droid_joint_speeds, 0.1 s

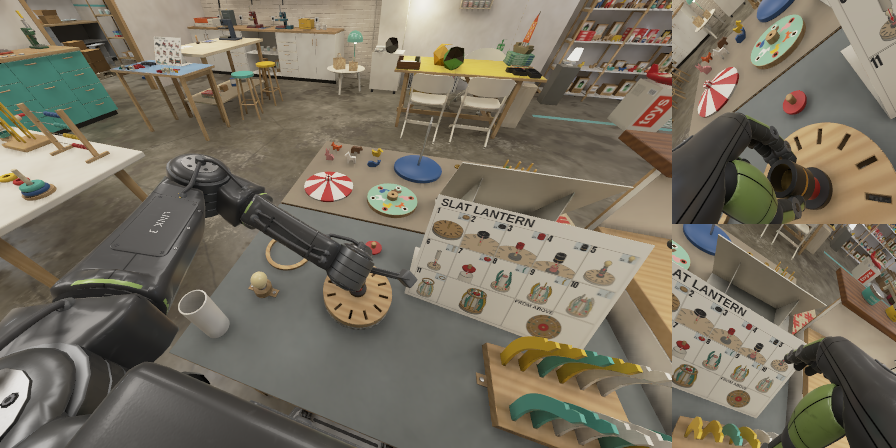R joints -6 100 45 130 90 -93 59, 350 -341 1196, 1 0 -100, 97 -25 1, 96, tips 15 -12 123, 21 106 124, 4 106 125, -13 107 122, -28 104 102. L joints 88 26 -111 123 40 -85 109, 414 57 905, 0 2 -100, -100 -6 0, 29, tips 15 -21 124, 24 -66 125, 6 -65 125, -9 -40 58, -21 -39 53. Torso joints 451. Base. Head 17 46. Camera 99 23 1422, 67 21 -72, 30 -96 0

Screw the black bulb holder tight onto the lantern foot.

[0.00, -0.02, -0.01, 0.01, -0.02, 0.00, 0.00, 0.00, 0.000, 0.000, 0.000, 0.000, 0.000, 0.000, 0.000, 0.000, 0.000, 0.000, 0.000, 0.000, 0.000, 0.000, 0.000, 0.44, 0.49, -0.51, -0.03, -0.02, 1.91, -1.79, 0.85, 0.000, 0.000, 0.000, 0.000, 0.000, 0.000, 0.000, 0.000, 0.000, -0.009, -0.001, -0.003, 0.000, 0.000, 0.000, 0.005, 0.000, 0.000, 0.00, 0.00, 0.00]
